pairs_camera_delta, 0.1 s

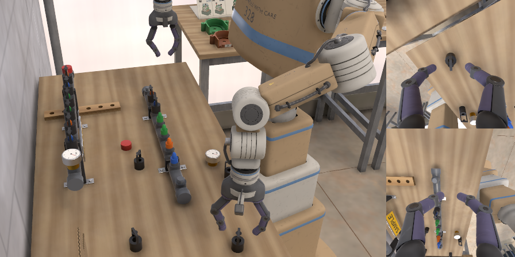R -97 -256 1554, -1 83 56, 97 -13 20, 25, tips 0 -21 146, 0 21 146. L 104 223 1048, -1 83 56, -99 -10 13, 59, tips 0 38 146, 0 -37 147. Base. Camera 840, 1 -83 -56

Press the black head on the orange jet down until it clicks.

R: position x=-5 y=+6 z=-9 grip=+1 thumb thumb_x=+0 thumb_y=+0 thumb_z=+0 index index_x=+0 index_y=+0 index_z=+0 | L: position x=+0 y=+0 z=+0 grip=+1 thumb thumb_x=+0 thumb_y=+0 thumb_z=+0 index index_x=+0 index_y=+0 index_z=+0 | base forward=+0 left=+0 turn_left=+0.0
